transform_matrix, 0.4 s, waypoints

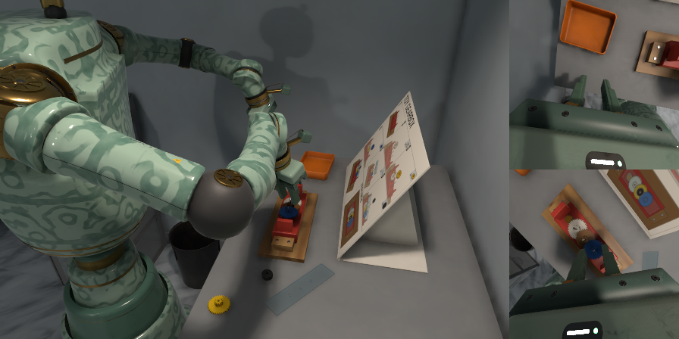R 494 -51 111, 26 21 -94, 63 -77 0, 28. L 510 240 130, 33 0 -94, -41 -90 -14, 28. Base. Camera 350 -767 623, 8 86 -51, 99 -12 -6
right matrix: 0.730 0.634 0.256 0.494 0.598 -0.774 0.211 -0.051 0.332 -0.001 -0.943 0.111; gripper: 0.028
left matrix: 0.851 -0.406 0.334 0.510 -0.430 -0.903 -0.003 0.240 0.303 -0.141 -0.942 0.130; gripper: 0.028
base: 0.000 0.000 0.000

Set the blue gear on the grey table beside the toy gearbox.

right matrix: 0.726 0.637 0.258 0.494 0.599 -0.771 0.217 -0.046 0.337 -0.003 -0.941 0.109
left matrix: 0.850 -0.406 0.335 0.509 -0.430 -0.903 -0.003 0.240 0.304 -0.141 -0.942 0.131
